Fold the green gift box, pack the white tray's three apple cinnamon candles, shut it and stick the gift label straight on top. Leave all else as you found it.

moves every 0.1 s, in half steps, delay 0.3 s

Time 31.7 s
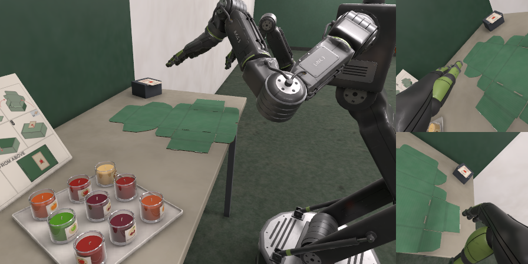C525 R546568574500600500416500554096t515488623i521606624m504606625r487607622l472604602e613580564 L500559479498600503585503447029t555396574i526358599m504347602r483355598l461380589e548553407

L518604516498488499500i500499499e563590540
L524592509498490499500e564576536
L526578504496490499500i501499498e562560529
L523562501496492499500e553544525
L519542499496494499500i500498497e538528518
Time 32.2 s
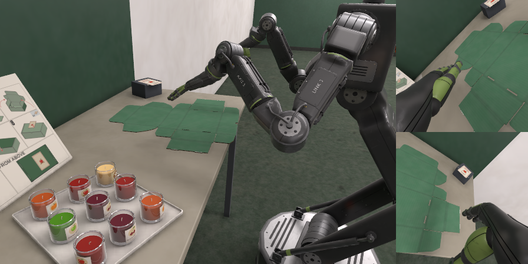C525 R546568574500600500416500554096t515488623i521606624m504606625r487607622l472604602e613580564 L502586484499600503588502453029t555396574i526358599m504347602r483355598l461380589e559574416

L513522500i500499499e520516508
L506506500i500499499
Li500499499
Li500498497
Li500498497
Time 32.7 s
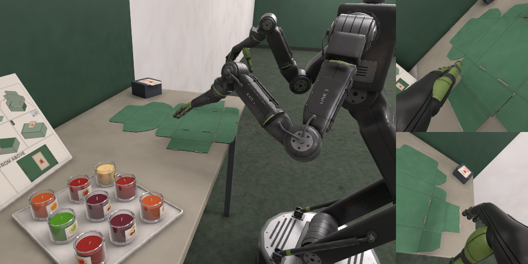C525 R546568574500600500416500554096t515488623i521606624m504606625r487607622l472604602e613580564 L506599484500600500591500458028t555396574i526359600m504347602r483355598l461380589e572585422

hold
Li500500499
L504494501
Li500499499
L504496501i501496495
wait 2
Rt501500500i500501500 Li500497496
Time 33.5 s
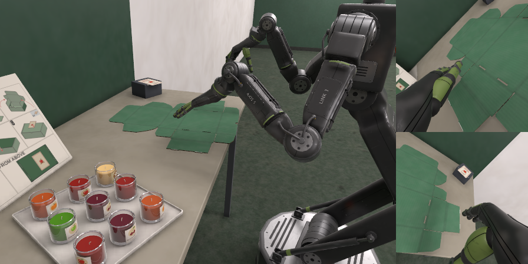C525 R546568574500600500416500554096t515488623i521606624m504606625r487607622l472604602e613580564 L506598484500600500591500458027t555396574i526361602m504347602r483355598l461380589e572585422

Rt520512503i501507497m500504500r500501500
Rt550542495i502517492m500514497r499509497l499502499
Rt558571477i504531479m500534488r498516493l495508495
Rt532587458i504529478m500533485r496529483l491514489
Rt492576457i503519484m501527483l491514486
Ri502509491m501514488r497519485l494509490
